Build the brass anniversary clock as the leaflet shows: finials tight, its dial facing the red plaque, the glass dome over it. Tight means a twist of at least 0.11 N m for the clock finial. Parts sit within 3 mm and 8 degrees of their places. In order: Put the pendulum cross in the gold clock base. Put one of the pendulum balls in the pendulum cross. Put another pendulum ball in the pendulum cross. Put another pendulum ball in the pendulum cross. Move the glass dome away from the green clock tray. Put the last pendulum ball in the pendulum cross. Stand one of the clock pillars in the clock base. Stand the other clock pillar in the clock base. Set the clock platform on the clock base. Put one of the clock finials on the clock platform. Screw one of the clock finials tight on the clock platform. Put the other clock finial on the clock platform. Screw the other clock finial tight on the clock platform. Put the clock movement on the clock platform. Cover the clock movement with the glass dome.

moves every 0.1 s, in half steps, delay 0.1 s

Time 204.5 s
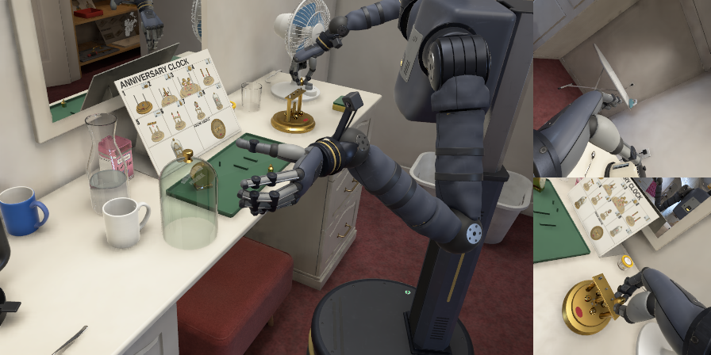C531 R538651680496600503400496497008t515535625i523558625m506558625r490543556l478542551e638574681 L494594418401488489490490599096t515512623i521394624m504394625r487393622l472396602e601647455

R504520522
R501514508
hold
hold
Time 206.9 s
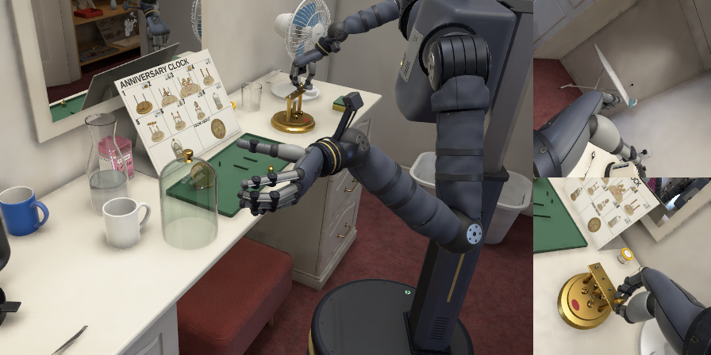C531 R538657683499600500400499505007t514536624i524557625m506558626r490543556l478542551e634574682 L494594418401488489490490599096t515512623i521394624m504394625r487393622l472396602e601647455

R502500498500548498500m500494497e508518497 Le498500498
R502500498500554500500
R502500498500564500500
R500500500500574500500
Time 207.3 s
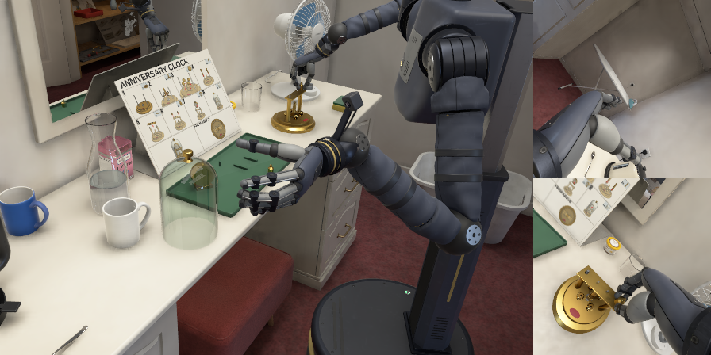C531 R538657683500600500412500547007t513536624i524558625m506559626r490543556l478542551e635578682 L494594418401488489490490599096t515512623i521394624m504394625r487393622l472396602e601647454

R500500500500584500500
R500498500500592500500e426492520
R500500500500598500500
R500500500500598498500
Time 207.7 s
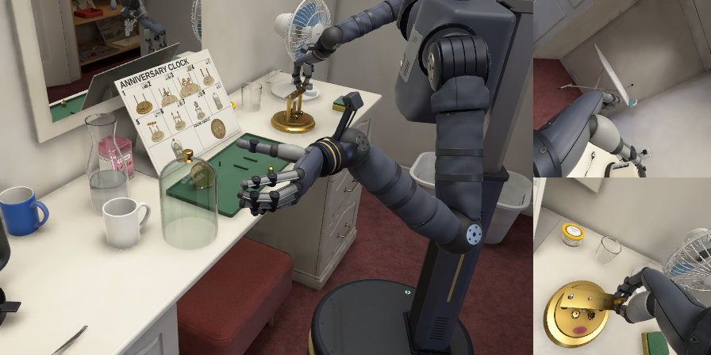C531 R538657683499600500453500588007t514536624i524558625m506559625r490543556l478542551e621577686 L494594418401488489490490599096t515512623i521394624m504394625r487393622l472396602e601647455

R500498500500598498500
R500500500500600498500t503510497
R500500500500600498500t503511497
R500498500500598498500t503512496
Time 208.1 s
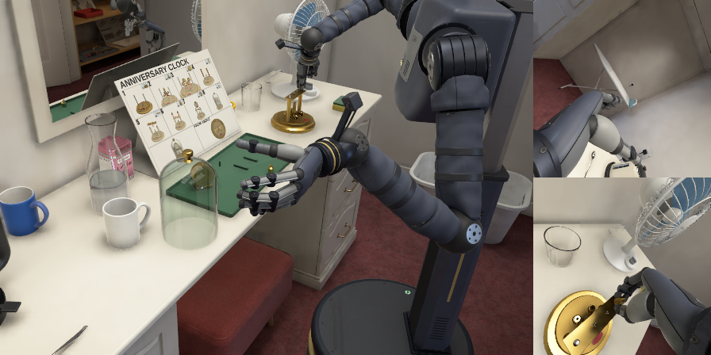C531 R538657683500600500525500597007t515536625i524558625m506558625r490543556l478542551e598575686 L494594418401488489490490599096t515512623i521394624m504394625r487393622l472396602e601647455

R500498500500578500500t501507498i499496499m500497499
R502500500500540500500t500501500i500499500m501500500
Rt499499500i500501500m500502500
Rt500498500i500503500m500503500
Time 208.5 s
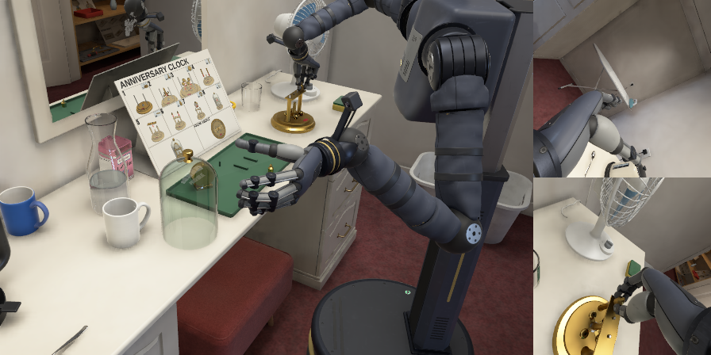C531 R538657683500600500558500581011t514534625i525559625m506559625r490543556l478542551e591575685 L494594418401488489490490599096t515512623i521394624m504394625r487393622l472396602e601647455

R500500500500500500500t500497500i500504500m499504500
Rt500493499i500507500m500507500r500499502l500499501
Ri500507500m500505500r500498503l500499504
Rt501496500i499503500r500498507l500499503
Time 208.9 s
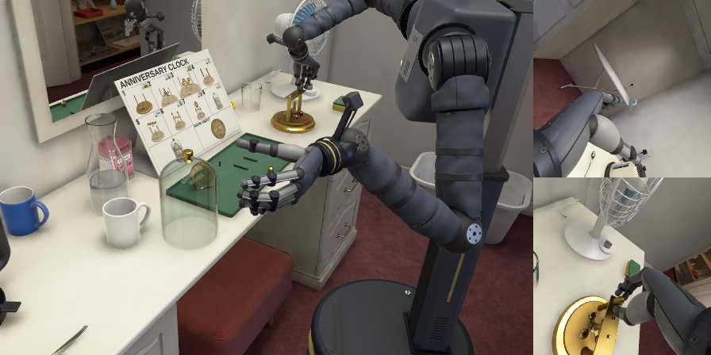C531 R538657683500600500558500581022t514528624i524565625m506565625r490542558l478541552e591575685 L494594418401488489490490599096t515512623i521394624m504394625r487393622l472396602e601647455

Ri499501500r500500504l501499505
Rr500500503l500500503
R500500500500480500500r500500502l500500503
R502500500500442500500l500500502
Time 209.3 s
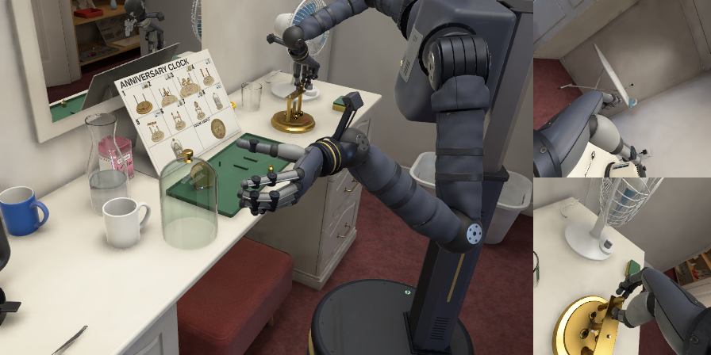C531 R538657683500600500553500585024t515527625i523566625m506566625r490542562l478540557e592575686 L494594418401488489490490599096t515512623i521394624m504394625r487393622l472396602e601647455

R502500500500412500500r500500502
R504498498500402500500r500500502
R504500498500400500500l501500501
R502500500500400500500r500499501
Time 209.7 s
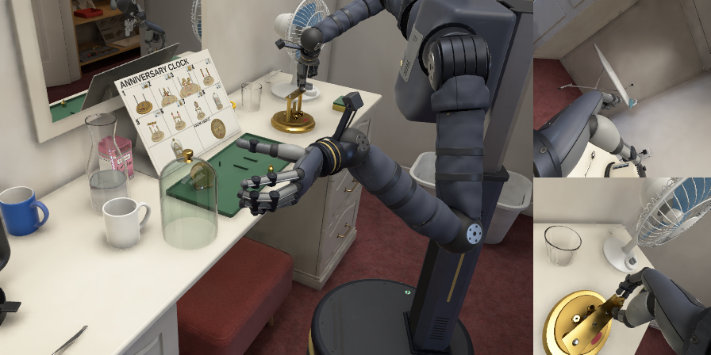C531 R538657683500600500487500599024t515527625i523566625m506566625r490541565l478540558e609576687 L494594418401488489490490599096t515512623i521394624m504394625r487393622l472396602e601647455

R500500500500398502500r500499501
R502500500500398502500l500499501e604504481
R502498500500404502500
R502498500500412502500
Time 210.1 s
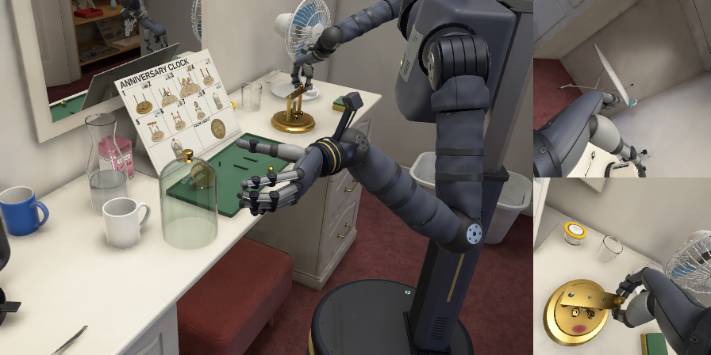C531 R538657682501600500424500565024t515527625i523566625m506566625r490540566l479539560e629576684 L494594418401488489490490599096t515512623i521394624m504394625r487393622l472396602e601647455

R502500502498420502500
R500500502498434502500
R498498504500448502500e496470500
R500498502500456502500
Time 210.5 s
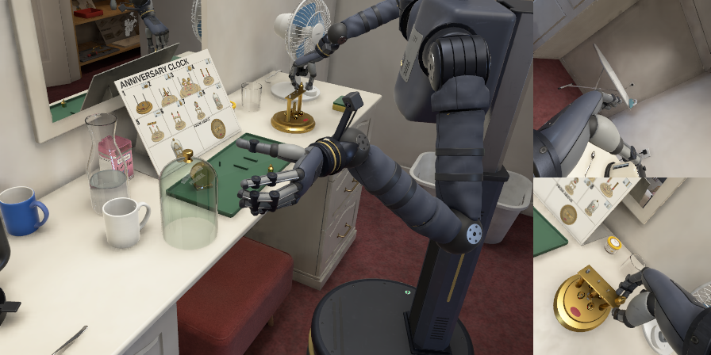C531 R539657683500600500401500516024t515527625i523566625m506566625r490540566l478539560e633571683 L494594418401488489490490599096t515512623i521394624m504394625r487393622l472396602e601647455

R500500500500458502500e482474502
R498500502500462500500
R498500502500478500500
R498498500
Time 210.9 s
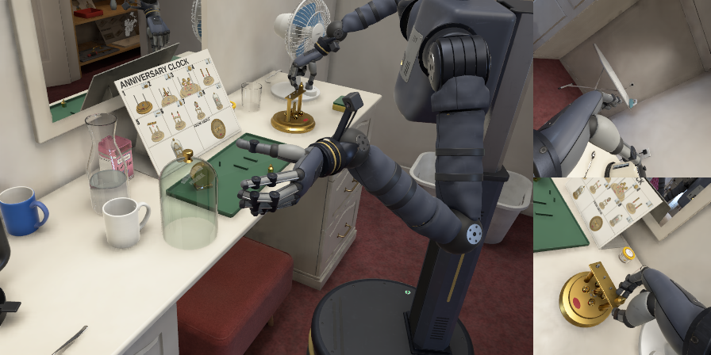C531 R538657683500600500400500495024t515527625i523566625m506566625r490540566l478539560e630567683 L494594418401488489490490599096t515512623i521394624m504394625r487393622l472396602e601647455

R502500498500498500500
Rt500506500i500496500m501495500
R500500500
Rt500506500i500496500m500495500
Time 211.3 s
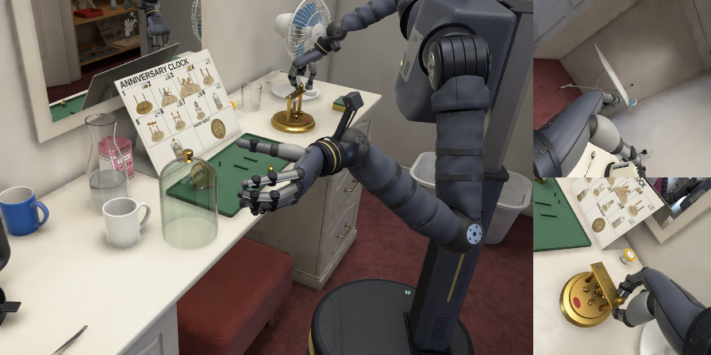C531 R539657683500600500400500494017t515531625i523564625m507563625r490540566l478539560e630567683 L494594418401488489490490599096t515512623i521394624m504394625r487393622l472396602e601647455

Rt500506500i500495500m500495500
Rt500505500m500494500
Rt500501500i500495500m500499500
R502500500500504500500t500503499i500499500m500498499
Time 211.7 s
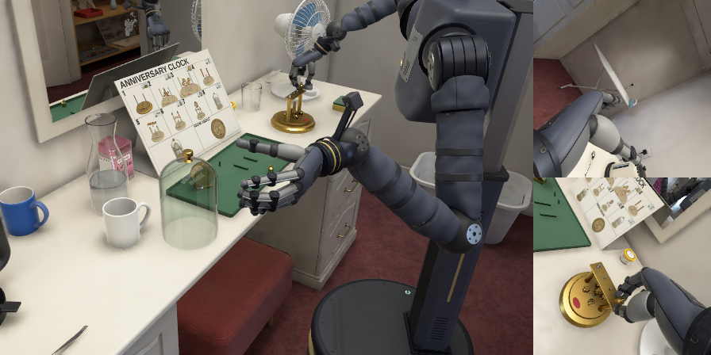C531 R538657683500600500400500494011t515534625i524559626m507560626r490540566l478539560e630568683 L494594418401488489490490599096t515512623i521394624m504394625r487393622l472396602e601647455

R502500500500520500500t500509497i500498499m499496498r500500499l500500499
R502500498500534500500t501513496i499496498m499493497r500500497l501500497
R500500498500540500500t501511497
R500500500500542500500r500500497l501501497
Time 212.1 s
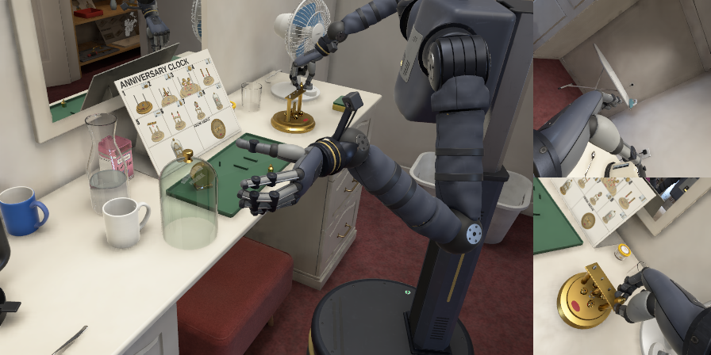C531 R539657683500600500402500518008t515536625i524559625m506560626r490540563l479539557e631567683 L494594418401488489490490599096t515512623i521394624m504394625r487393622l472396602e601647455

R500500500500548500500t501509497r500500497l501501497e506520501
R500500498500560500500
R500500500500572500500r500500497l500500498
R498500500500584500500t501510497i499495498m500493497r500500497l500500498
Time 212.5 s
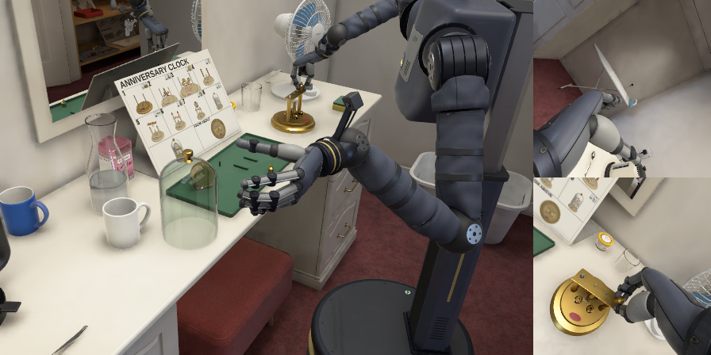C531 R538657683500600500421500561008t515536624i524560625m506559626r490540560l479540554e630572684 L494594418401488489490490599096t515512623i521394624m504394625r487393622l472396602e601647455

R498500500500594500500t501511496i499494498l500500498
R498498500500598500500t501513496m500492497r500501498l500501498
R498498500500600500500
R500500500500600498500r500501499l500501499
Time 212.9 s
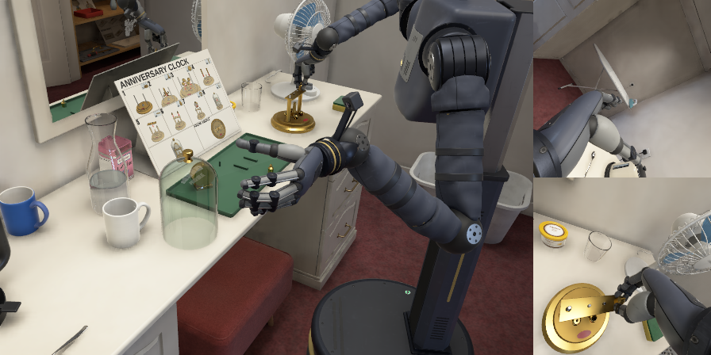C531 R538657683499600500473500596008t515536625i524559625m506558626r490541558l479541552e614575687 L494594418401488489490490599096t515512623i521394624m504394625r487393622l472396602e601647455

R500500500500600498500m500493497r499501499l500501499
R500500500500600498500e408508496
R500500500500598498500t500512496m500494497
R500498500500570498500t500506499i499498500m500497499
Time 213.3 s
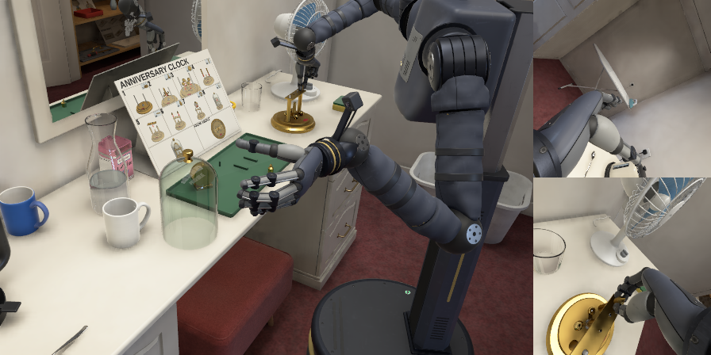C531 R538657683500600501545499589008t516536625i524559625m506558626r490542557l478542551e595577686 L494594418401488489490490599096t515512623i521394624m504394625r487393622l472396602e601647455

R500498500500530500500t500499500i500501500m500501500r501500500
R502498500t500498500i500502500m500502500
R502500500498500500500t500497500i500503500m500503500
Rt500497500i500504500m500504500
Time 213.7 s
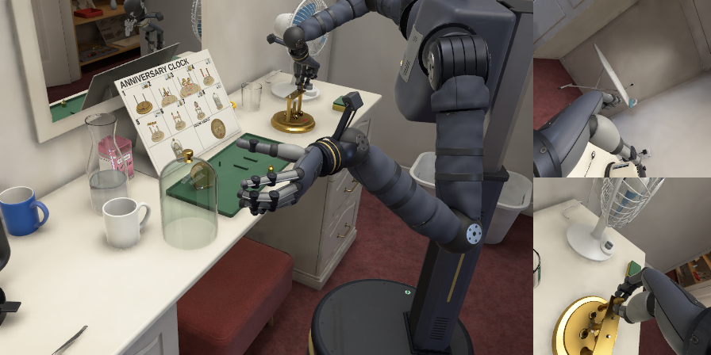C531 R538657683500600500557500582014t515532625i524562625m506561626r491542557l478542551e593578686 L494594418401488489490490599096t515512623i521394624m504394625r487393622l472396602e601647455

Rt500493499i500507500m500506500r500498502l500498502
Rt500494499i500504500r499499506l501498503
Rt500496499l500498506
Rt500499500r500500504l500500504
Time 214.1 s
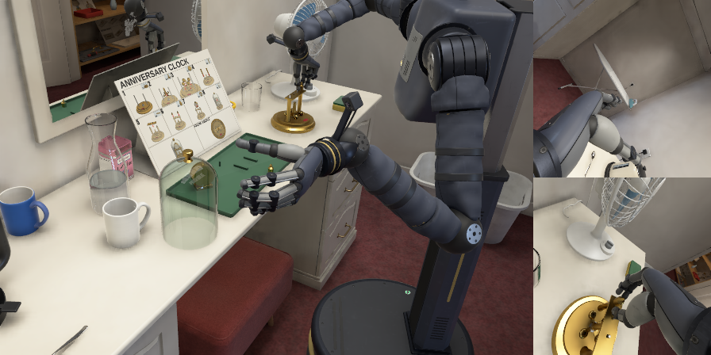C531 R538657683500600500556500583025t515527624i524566625m506566626r490540562l479539556e593578686 L494594418401488489490490599096t515512623i521394624m504394625r487393622l472396602e601647455

Rr500500502l500500502
R500500500500470500500r500500502l500500502
R502500500500430500500r500500502
R504500498500408500500r500500502
